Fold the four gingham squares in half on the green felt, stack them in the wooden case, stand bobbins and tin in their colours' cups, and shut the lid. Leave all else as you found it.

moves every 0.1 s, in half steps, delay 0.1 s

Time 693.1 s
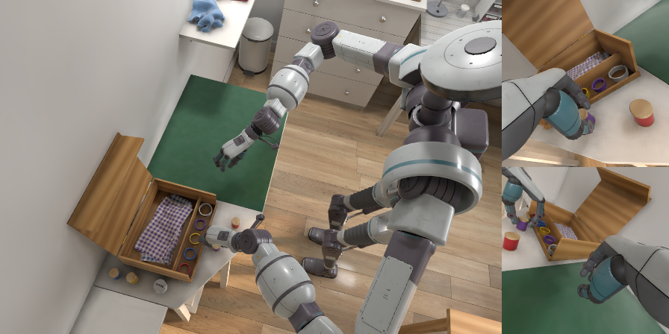C560 R501810426474596486416471455017t522539653i530577655m505576655e599741541 L494822349491600503596510475025t522466653i530423654m506418654e583733248

Lt500493499i500504499m500505499
Lt500495499i499502500
Lt500497500i499501500m501504499
hold
hold
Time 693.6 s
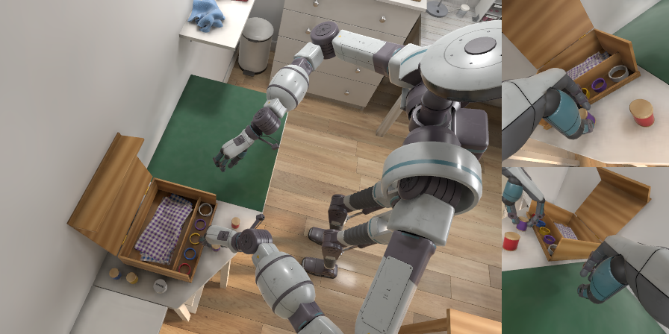C560 R501810426474596486416471455017t522539653i530577655m505576655e599741541 L494822349491600503596510475024t522466653i529424654m506418655e583733248

Lt499495499
hold
hold
hold
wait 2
L500496500
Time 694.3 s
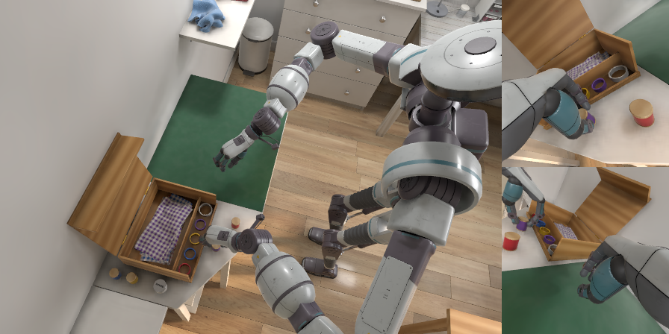C560 R501810426474596486416471455017t522539653i530577655m505576655e599741541 L494822349491600503596510475024t522466653i529424654m506418655e583733248

L500490500
L499482501
L499476501
L499474504500500503500
L497474506
